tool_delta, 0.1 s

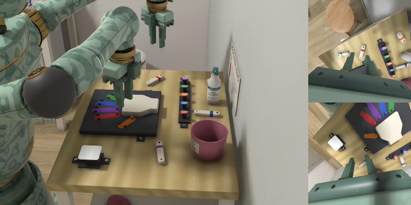R -88 569 847, -1 100 0, 48 0 88, 32. L 2 586 1223, 0 100 1, 71 1 -71, 32. Base. Camera 725, -1 57 82, 100 2 0

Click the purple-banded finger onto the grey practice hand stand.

R460502534499499544500 L517485523500500500500 B500500500
